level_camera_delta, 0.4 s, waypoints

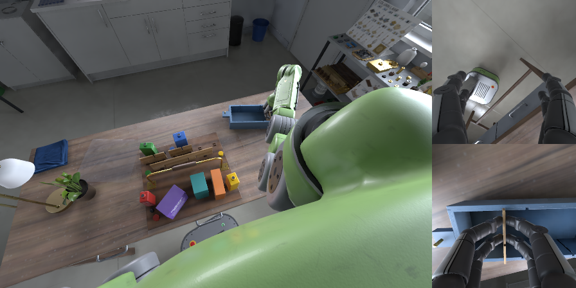R 297 702 592, -4 100 0, -100 -4 -3, 0, tips 19 -7 146, 18 9 146, -18 8 146, -18 -8 146. L -533 648 -337, 0 100 0, -84 0 55, 126, tips 18 74 147, 18 -74 147, -18 -74 147, -18 74 147. Base. Head -30 60. Camera 773, 0 87 50, 100 0 0

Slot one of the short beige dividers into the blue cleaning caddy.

R500501500500500500506t500496499i500503499m500503499r500497499 L500500500500500500500 B500500500
